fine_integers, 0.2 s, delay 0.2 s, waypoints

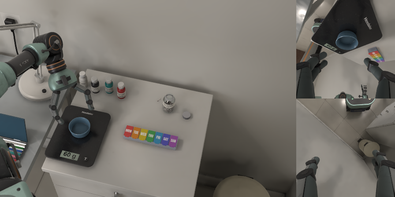R 656 -237 208, 0 0 -100, 0 100 0, 126, tips 0 -75 146, 12 74 147, -12 74 147. L 348 560 111, -1 -66 -75, 100 1 -1, 91, tips 0 55 146, 12 -54 147, -12 -54 147. Camera 146 -190 1175, 33 51 -80, 86 -51 2
65624,-23673,20761,1,-31393,34,12610,0,-7488,14559,1152,7361,14675,-1152,7361,14675,34804,56024,11082,17949,18203,-6886,9143,0,5482,14562,1151,-5390,14696,-1152,-5353,14684

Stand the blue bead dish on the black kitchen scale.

65644,-23637,20731,0,-31405,19,12610,0,-7487,14560,1151,7360,14675,-1152,7360,14675,34919,56910,15641,18006,18114,-6941,9158,0,5476,14550,1151,-5430,14691,-1152,-5393,14680
